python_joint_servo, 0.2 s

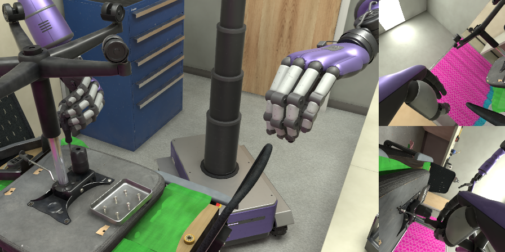R joints -42 77 -33 105 -97 -65 80, 431 -726 907, 82 -53 -22, 56 82 10, 26, tips 26 55 217, 36 106 219, 7 109 219, -22 104 213, -48 107 191. L joints 75 1 -89 47 -43 21 105, 952 -256 1123, 31 -46 -83, -19 83 -53, 30, tips 26 -54 218, 37 -110 219, 7 -110 219, -22 -111 213, -48 -115 191. Torso joints 688. Camera 1647 -705 1605, -81 26 -52, 29 96 2
right.servo_j([-0.732, 1.338, -0.568, 1.830, -1.687, -1.135, 1.399])
right.gripper.move(0.026)
right.move_thumb(0.026, 0.055, 0.217)
right.move_index(0.036, 0.106, 0.219)
right.move_middle(0.007, 0.109, 0.219)
right.move_ring(-0.022, 0.104, 0.213)
right.move_little(-0.048, 0.107, 0.191)
left.servo_j([1.309, 0.012, -1.560, 0.827, -0.746, 0.367, 1.831])
left.gripper.move(0.030)
left.move_thumb(0.026, -0.054, 0.218)
left.move_index(0.037, -0.110, 0.219)
left.move_middle(0.007, -0.110, 0.219)
left.move_ring(-0.022, -0.111, 0.213)
left.move_little(-0.048, -0.115, 0.191)
torso.move(0.688)

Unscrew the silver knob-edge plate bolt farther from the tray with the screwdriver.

right.servo_j([-0.714, 1.385, -0.603, 1.744, -1.850, -1.131, 1.549])
right.gripper.move(0.012)
right.move_thumb(0.029, 0.083, 0.209)
right.move_index(0.036, 0.086, 0.212)
right.move_middle(0.008, 0.104, 0.217)
right.move_ring(-0.021, 0.100, 0.212)
left.servo_j([1.309, 0.010, -1.560, 0.823, -0.746, 0.369, 1.830])
left.move_index(0.036, -0.110, 0.220)
